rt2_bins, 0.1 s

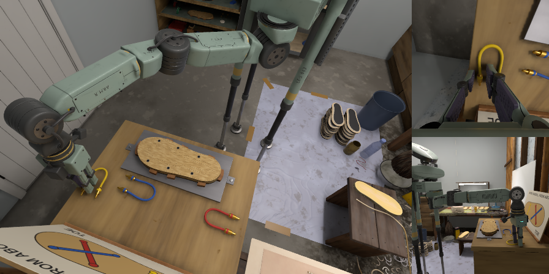R 905 -214 863, 8 4 -100, -41 91 0, 24. Camera 935 167 1438, -50 -27 -82, -54 84 5

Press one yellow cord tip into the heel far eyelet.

0 128 128 127 128 128 128 205
